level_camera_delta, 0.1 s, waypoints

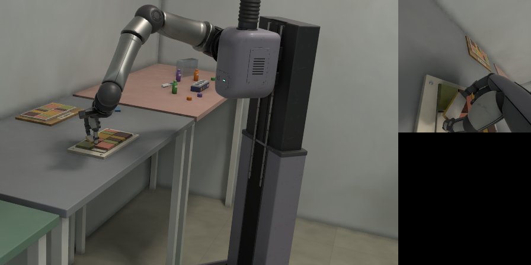R -289 557 1619, 0 99 11, -55 -9 83, 30, tips 13 6 105, 12 61 105, 6 36 58, -8 34 52. Base. Camera 605, 3 30 95, 100 -9 0

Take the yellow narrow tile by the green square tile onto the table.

R479496539499490500485t500514499i502488497m500500498r500500499 B499500500
